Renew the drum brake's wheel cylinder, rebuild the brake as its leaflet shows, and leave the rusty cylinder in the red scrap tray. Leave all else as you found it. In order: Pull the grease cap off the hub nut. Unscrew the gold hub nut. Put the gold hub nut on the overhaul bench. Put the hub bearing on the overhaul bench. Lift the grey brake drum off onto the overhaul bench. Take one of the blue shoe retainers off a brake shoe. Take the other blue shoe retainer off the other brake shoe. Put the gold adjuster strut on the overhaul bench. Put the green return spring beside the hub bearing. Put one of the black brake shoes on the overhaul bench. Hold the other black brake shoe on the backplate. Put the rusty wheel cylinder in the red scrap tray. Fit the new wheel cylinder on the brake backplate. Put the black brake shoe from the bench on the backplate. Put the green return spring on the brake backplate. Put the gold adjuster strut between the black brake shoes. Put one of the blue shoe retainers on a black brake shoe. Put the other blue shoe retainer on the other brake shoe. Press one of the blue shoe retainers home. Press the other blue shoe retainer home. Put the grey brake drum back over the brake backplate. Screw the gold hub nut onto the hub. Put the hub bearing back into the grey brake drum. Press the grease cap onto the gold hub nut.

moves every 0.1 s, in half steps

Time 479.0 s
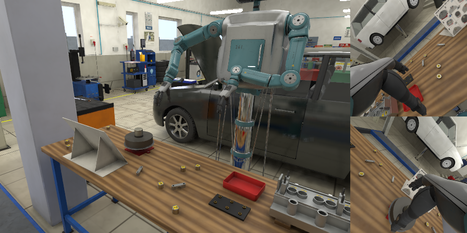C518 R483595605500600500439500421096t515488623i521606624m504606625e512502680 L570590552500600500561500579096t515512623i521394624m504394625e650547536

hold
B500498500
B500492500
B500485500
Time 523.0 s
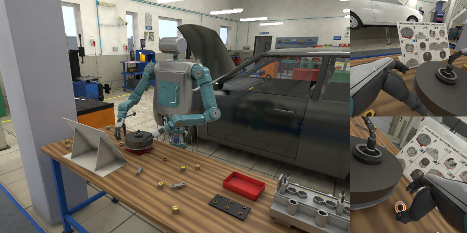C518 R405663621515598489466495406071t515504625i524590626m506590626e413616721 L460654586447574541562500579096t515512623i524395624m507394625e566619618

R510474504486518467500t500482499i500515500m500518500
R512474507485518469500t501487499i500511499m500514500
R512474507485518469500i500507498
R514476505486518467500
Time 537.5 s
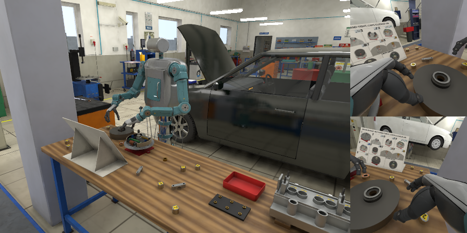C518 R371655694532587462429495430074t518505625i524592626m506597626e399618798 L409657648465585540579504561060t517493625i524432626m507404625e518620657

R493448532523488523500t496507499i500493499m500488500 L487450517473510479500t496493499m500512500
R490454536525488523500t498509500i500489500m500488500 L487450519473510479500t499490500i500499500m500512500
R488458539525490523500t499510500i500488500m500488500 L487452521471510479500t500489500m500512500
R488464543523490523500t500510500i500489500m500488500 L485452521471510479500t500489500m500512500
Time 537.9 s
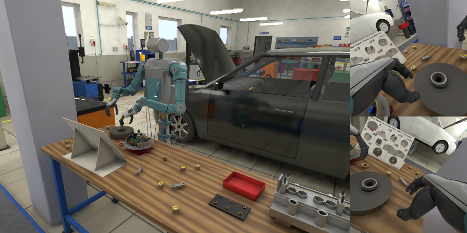C518 R368645703518596480435496424051t515515625i524581625m506582625e393614801 L407647652481596523584504554042t515482625i524431626m507418625e509620655

R488470545523488523500t500509500i500488500m500488500 L485454523473508479500t500497500m500512500
R488476545521488521500t500498500i500499500m500498500 L487456523475508479500t500496500m500510500
R490480540519492517500t500503499i500497499m500498499 L487462519477508481500t500497500m500505500
R493486532515494515500t500502500i500496500m500496500 L489470518483506485500t500498500i500501500m499500500
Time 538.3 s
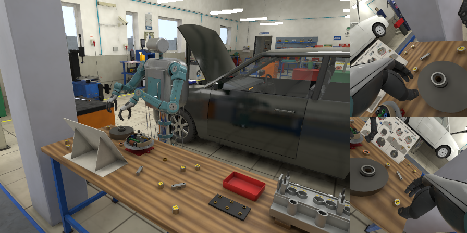C518 R365640713504600495441498419041t515519624i524575625m506575625e387609805 L405639656496600506587501549032t515477625i524431626m507429625e497618654

R495492524512496511500t500504500i500495500 L491480514486504489500t500494499i500503499m500502499
R495498516508496506500t500504500i500496500 L496488510492504494500t500499500i500500499m500502500
R498500508i500499500m500499500 L496494506496502496500i500499500
Rt500501500i500499500m500499500
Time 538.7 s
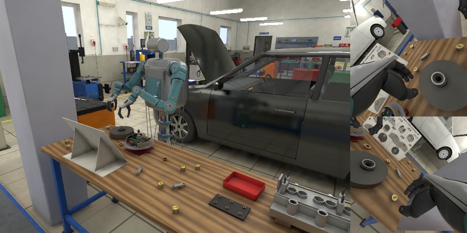C518 R364640716500600500443500418032t515524624i524570625m506571625e386607807 L404637657500600500588500548029t515475624i524431625m507431625e491617654

Rt500501500m500498500
Rt500505499i500497500m500496499
Rt500501500i500499500m500499500
hold
hold
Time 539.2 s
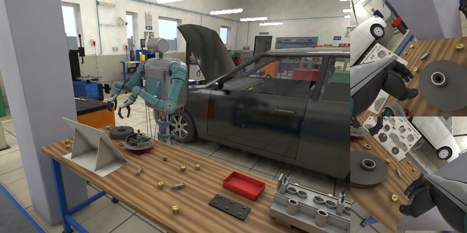C518 R364640716500600500443500418029t515525624i524569625m506569625e386607807 L404637657500600500588500548030t515475625i524431625m507431625e491617654

B501503502
B503513508
L502500498 B506528516
R502498494502500502500 B509542523
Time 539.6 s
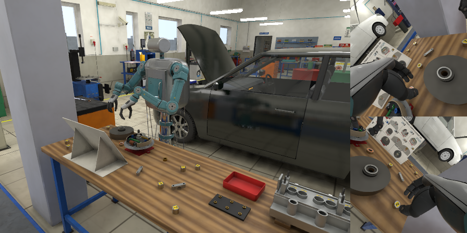C518 R369640705500600499446500416029t515525624i524569625m506569625e387607800 L411636648500600500586500551030t515475625i524431625m507431625e496617649

R504498494 B510548527
B509545526
B508535520
B505520511
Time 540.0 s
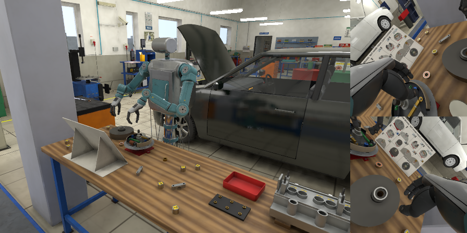C518 R382640680499600500452500412029t515525624i524569625m506569625e393607775 L427637626500600501582500557030t515475625i524431625m507431625e513617633

B502509505
B504513508
B509526515
B513540522
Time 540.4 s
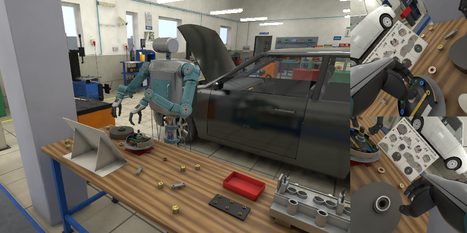C518 R387640670500600500455499411029t515525624i524569625m506569625e395607765 L434636617500600500580500559030t515475625i524431625m507431625e519617627

B515547526
B514545525
B511536520
B507521512
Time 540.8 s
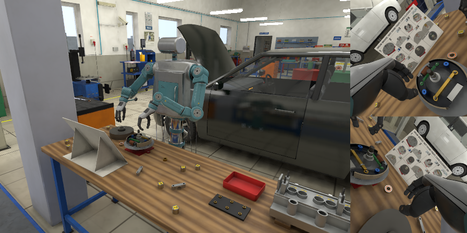C518 R400640645499600500461500408029t515525624i524569625m506569625e402607740 L451637595500600501576500565030t515475625i524431625m507431625e536617611

hold
hold
hold
hold
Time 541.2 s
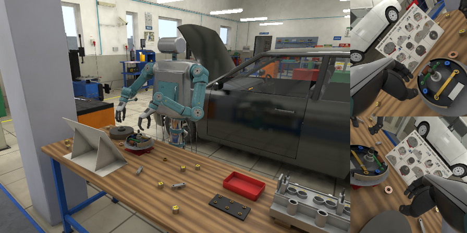C518 R400640645499600500462500408029t515525624i524569625m506569625e402607738 L451636596500600500576500565030t515475625i524431625m507431625e537617610

hold
hold
hold
hold
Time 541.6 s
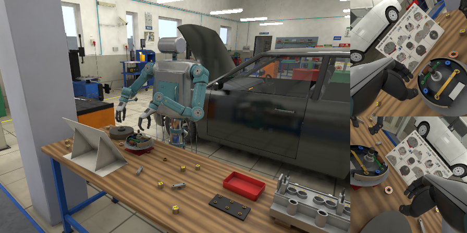C518 R400640645499600500462500408029t515525624i524569625m506569625e402607738 L451637596500600500576500565030t515475625i524431625m507431625e537617610

hold
L500514500
L500530502
L500548502
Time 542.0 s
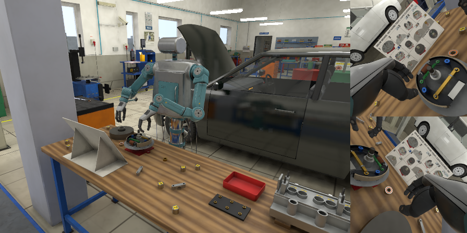C518 R400640645499600500462500408029t515525624i524569625m506569625e402607738 L451641596500600500576500565030t515475625i524431625m507431625e538617611

L500560502500502500500
L500566500
L500566502
L500552502
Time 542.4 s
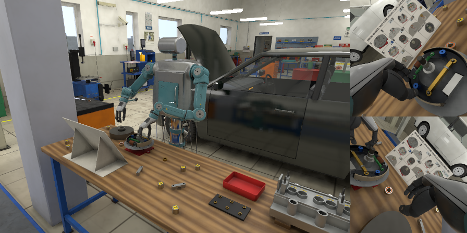C518 R400640645499600500462500408029t515525624i524569625m506569625e402607738 L451655596501600500577499564030t515475625i524431625m507431625e541620614

L500536502t500497500i500503500m500503500
L500524500t500495500i500505500m500505500
L500516500t500494500i500506500m500505500
Lt500495500i500506500m500505500
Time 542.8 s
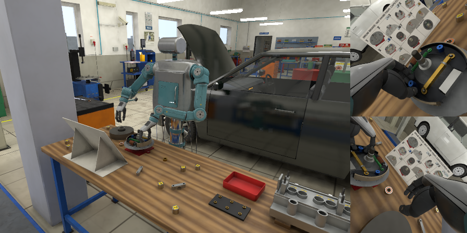C518 R400640645499600500462500408029t515525624i524569625m506569625e402607738 L451659596500600500576499564020t515471625i524436626m507436625e542620616

Lt500495500i500506500m500505500
Lt500495500i500506500m500505500
Lt500495500i500506500m500505500
Lt500499500i500502500m500503500
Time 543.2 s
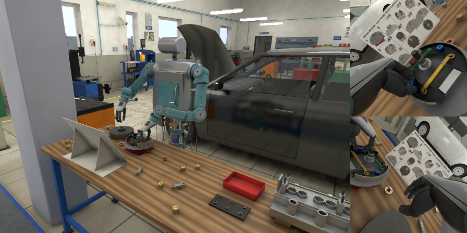C518 R400640645499600500462500408029t515525624i524569625m506569625e402607738 L451659596500600500576500564011t515467625i524441626m507441626e542621616

Lt501491497i499505498m500503498
Lt502482493i498509496m499507496
Lt502479492i497510496m499508496
L500496498t502481493
L500492498t502481493i498510496m500508496
L500488498t503479492i498512496m500509496
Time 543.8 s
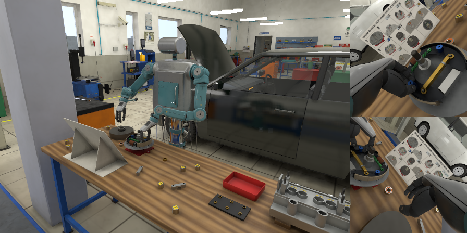C518 R400640645499600500462500408029t515525624i524569625m506569625e402607738 L451659596500600500577499564007t515464624i524442625m506442625e542621616

L500486498t503476490i498514495m500511495
Lt503478491i497512496m499510496
Lt502481493i497511496m499509496
Lt502482493m499508496
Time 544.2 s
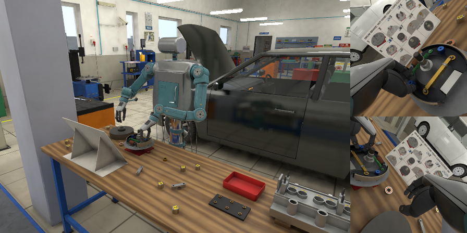C518 R400640645499600500462500408029t515525624i524569625m506569625e402607738 L451657596500600500576500564006t516464624i524442626m506443625e542620616

hold
R502500498 L500498500t502483494i498511496
R513502485 L500490500t501485495i498510496m500506497
R527502469500502500500 L500480496t501486495i498509496
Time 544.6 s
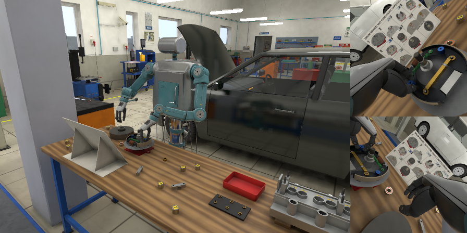C518 R401640643500600500462500408029t515525624i524569625m506569625e403608737 L451656596500600500576500564007t516464624i524442626m506443625e542620616

R540504452 L507470480t501487496i498509497m500505498
R551508440500504500500 L512472459i498508497
R557514433500504500500 L517500437t501487496
R561518429500504500500 L522534423t501488496
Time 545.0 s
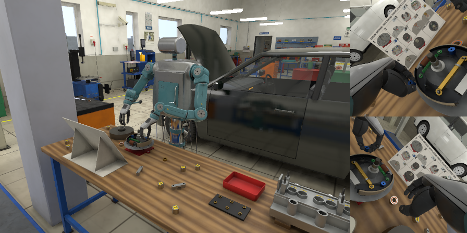C518 R411642631500600500459500409029t515525624i524569625m506569625e409614723 L453653588500600500576500564007t516465624i524442626m506443625e543618611

R559520433500504500500 L521560429m500504498
R553522440500504502500 L517572445t501487496m500505498e517494489
R538522454 L512568467t501485495i498509497
R525522469500502500500 L507552480t501483494i498510496m500506497
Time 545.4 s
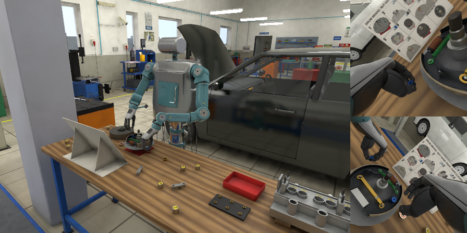C518 R422647619499600501457500410029t515525624i524569625m506569625e417618709 L457666576501600500576499564007t515465624i524442625m506443625e546617609

R515518483 L502536492m500507497
R508512490 L500522496t501489496i498508497m500504498
R504508496 L500510498
hold
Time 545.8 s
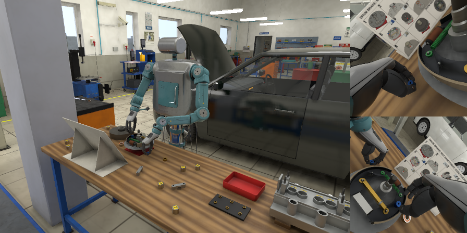C518 R424650616499600501456500410029t515525624i524569625m506569625e419619707 L457672574500600500577499564007t515465624i524442625m506443625e546617609

L500500500t501488496
hold
hold
R500514500 L498510504t502483494i498510496m500506497
R502530500498500498500 L496522508t502481493i498511496m500507497
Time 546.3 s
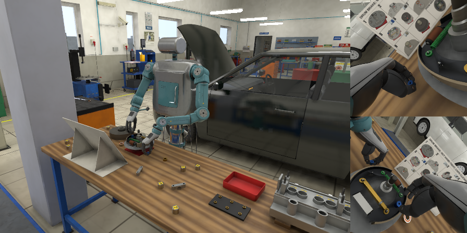C518 R425651616499600501456500410029t515525624i524569625m506569625e420619707 L457672574500600500576500564007t515465624i524442625m506443625e546617610

R502538502 L498526506
R500538502t500502500i500497500m500497500 L500522502t501486495i498508497m500505498
R500528500t500505500i500495500m500495500 L500516502t500495499i499503499m500502499
R500516500i500495500 L500512500t500501500i500499500m500499500
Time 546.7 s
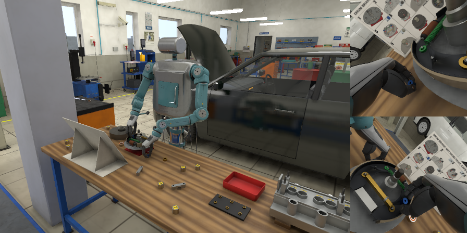C518 R425658616500600500456500410025t515526624i524567625m506566625e421620709 L457677575500600500576500564008t515465624i524442625m507442625e545618611

R500508500t500505500i500495500m500495500 L500506500498500502500t500502500i500499500
Rt500504500i500495500m500495500 Lt500502500i500498500m500498500
Rt500504500i500495500m500495500 L500500500500500500500t500502500i500498500m500498500
Rt500504500i500495500m500495500 Lt500505500i500494500m500494500
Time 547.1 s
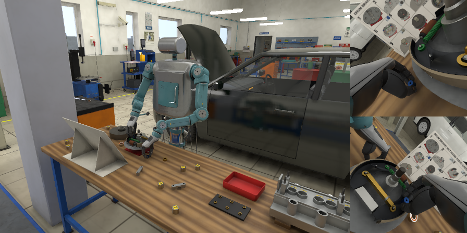C518 R425659616500600500456500410014t515532624i524561626m506560625e421620710 L457678575500600500576501564013t515467624i524440626m507440625e545618612

Rt499500500m500498500 Lt500507500i500492500m500492500
Rt500507498i499497499m500498499 Li500494500
Rt501516494i499494497m500494496
Rt503524490i498490495m500490494 Lt500501500
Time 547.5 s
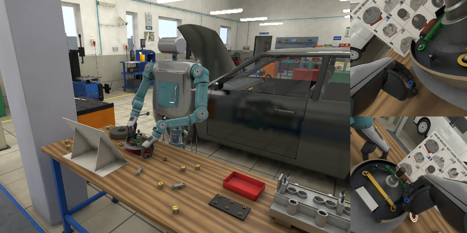C518 R425659616500600500456500410009t515533624i523558625m506558625e421620710 L457678575500600500577500564026t515474624i524433626m507433625e545618612

R498496500
R498492498t503524490i498490496m499490495
R498488498i498489496m499489495
R498484498t503524490
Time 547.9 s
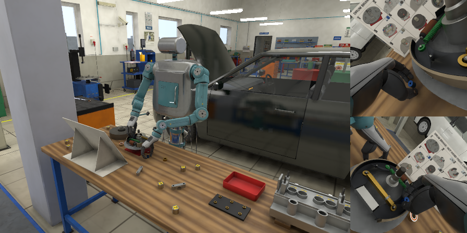C518 R425659616500600500456500410007t515536623i524557624m506557624e421620710 L457678575500600500576500564027t515474624i524432626m507432625e545618612

Rt503525490i497488496m500488495
hold
hold
hold
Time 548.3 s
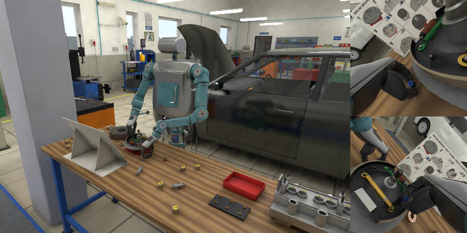C518 R425657616500600500456500410007t516536623i524558625m507558625e421620709 L457678575500600500576500564027t515474624i524432626m507432625e545618612

R500490500t502522491m499488494 L500478500
R500478506t502520492i498488495m499489494 L500456502500498500500i500501500
R495472526t501518493i498489496m499490495 L498434510500494500500t500495499i499503499m500502499
R490478552t501517494e478496545 L495422524500492500500t500499500i500501500m500501500
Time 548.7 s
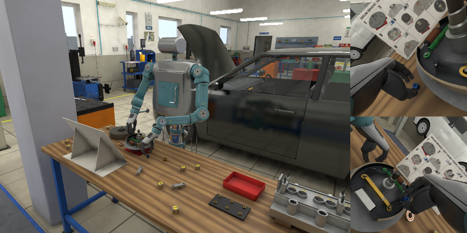C518 R424653618500600500456500410007t516536623i524558625m507558625e420620711 L457670576500600500575500566026t515474624i524433625m507432625e546618611

R486502577t501516494i498490496e476494575 L492414538500490500500t500494499i500503499m500503499
R484530589i498491496m499491495 L490416552500488500500t501489498i499506499m500505499
R484556585t501516494 L485426567500486500500t500501500i500499500m500500501
R485568571i498492497 L482440579500486498500t500504501
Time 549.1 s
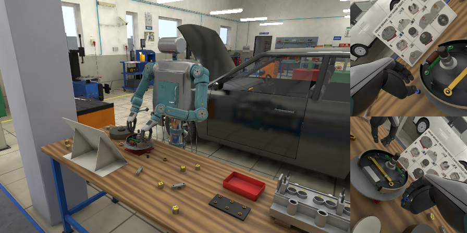C518 R421658635500600500456500410007t516536624i524558625m507557625e416618729 L455652587499600499569501572013t516466623i523438625m507436624e543619614

R490566550t501515495m499492496 L480460585500488498500
R495554528 L480480583500488498500m500499500e464512534
R497538514 L483498567502492500500
R498524506 L488508547500494500500t500501500
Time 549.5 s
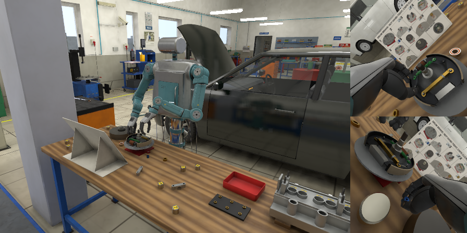C518 R420670643500600500456500410007t516536624i524558625m506557625e418618737 L451647603499600500563501578023t515472624i524434625m507434625e536622621

R500512502 L493512532500496500500
L497512518
L500508508
R500500500
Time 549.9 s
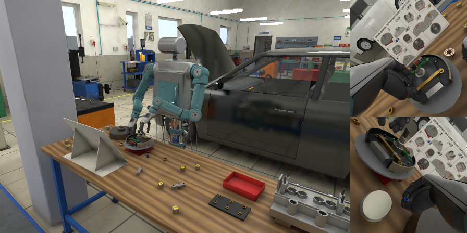C518 R420671643500600500456500410007t516536624i524558625m506557625e418618738 L450649608499600499561501579024t515473624i524434625m507434625e536623624

hold
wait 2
R502510502 L500516498500498498500
R504522504 L500534496
R504526504 L500544498
